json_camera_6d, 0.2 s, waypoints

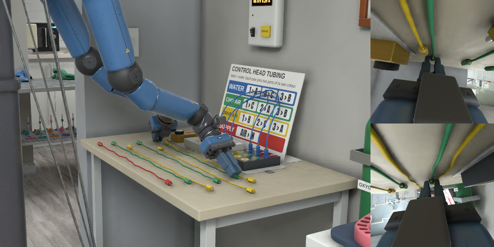R 146 142 1568, 49 76 -42, 76 -13 64, 14. L -107 52 2016, -28 52 81, -93 7 -36, 14. Base. Camera 466, 1 -98 -20
{"right": {"position": [0.146, 0.142, 1.568], "rotation": [-0.438, 0.632, 0.639, 0.756, -0.127, 0.643], "gripper": 0.014}, "left": {"position": [-0.107, 0.052, 2.016], "rotation": [0.243, 0.852, -0.463, -0.930, 0.069, -0.362], "gripper": 0.014}, "base": [0.000, 0.000, 0.000]}

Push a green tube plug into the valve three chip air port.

{"right": {"position": [0.147, 0.124, 1.562], "rotation": [-0.473, 0.574, 0.668, 0.758, -0.121, 0.640], "gripper": 0.000}, "left": {"position": [-0.104, 0.032, 2.011], "rotation": [0.265, 0.813, -0.518, -0.928, 0.070, -0.366], "gripper": 0.000}, "base": [0.000, 0.000, 0.000]}
